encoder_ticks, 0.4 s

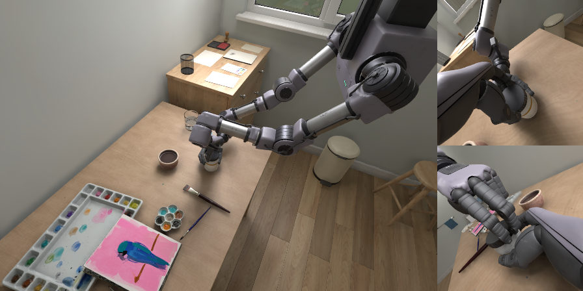R joints 33 -13 27 82 -51 -37, 518 130 48, -24 92 -31, 97 25 0, 53, tips 14 12 124, 23 79 125, 5 81 125, -12 43 56, -28 41 51. L joints 30 -6 68 32 -102 -92, 519 124 90, 0 1 -100, 19 98 1, 56, tips 12 -10 124, 24 -81 125, 5 -80 125, -11 -40 63, -27 -37 57. Torso joints 517. Base. Camera 410 861 902, 8 -70 -71, -98 -18 7
2419,1898,2359,2984,1472,1632,53,14,12,124,23,79,125,5,81,125,-12,43,56,-28,41,51,2388,1979,2826,2409,885,1004,56,12,-10,124,24,-81,125,5,-80,125,-11,-40,63,-27,-37,57,517,0,0,2048

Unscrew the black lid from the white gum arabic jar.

2416,1898,2363,2983,1474,1633,39,20,56,110,21,57,120,5,58,118,-12,42,56,-28,41,51,2219,1947,3062,2294,1106,1427,42,13,-16,124,24,-78,125,5,-78,124,-11,-40,63,-27,-37,57,516,0,0,2048
